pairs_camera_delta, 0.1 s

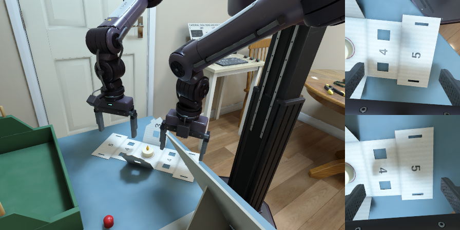R -183 51 707, -3 88 48, -96 -16 24, 110. L 28 106 638, -11 86 49, 95 24 -20, 110. Base. Camera 462, 7 -87 -48

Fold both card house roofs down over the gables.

R: position x=-11 y=+25 z=+3 rotation rx=-0.1 ry=-0.3 rz=+0.5 | L: position x=+6 y=+16 z=+20 rotation rx=+0.1 ry=+0.1 rz=-0.1
